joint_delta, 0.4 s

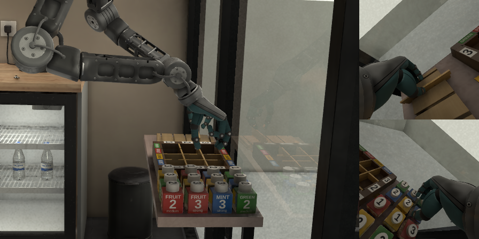R joints -31 22 3 119 22 -50 -3, 358 -302 166, 0 0 -100, 99 17 0, 42, tips 15 18 124, 24 75 125, 6 76 125, -10 40 66. L joints -4 48 -39 96 5 -34 50, 413 302 77, 0 1 -100, -100 8 0, 20, tips 15 -29 124, 23 -64 125, 6 -65 125, -10 -40 66. Torso joints 610. Base. Camera 116 -1829 582, 10 97 -22, 99 -10 4

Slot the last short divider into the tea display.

R500500500500500500500501t500501500i500500500m500500500r500500500 L498494504491495500505500t500501500m500500500r500499499 B500500500
